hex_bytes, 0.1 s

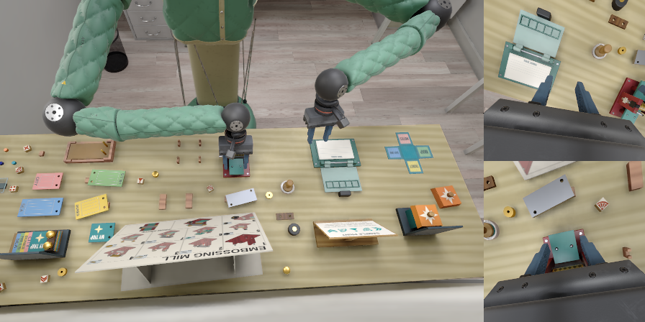R 8 860 384, 1 94 -33, -100 0 -5, 59. L 286 771 448, 7 96 -28, -98 2 -17, 45. Base. Camera 1722, 3 91 42, 100 -4 0

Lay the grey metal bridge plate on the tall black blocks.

82090F78D7F380281976C88A9028427A37CD96A733800800800
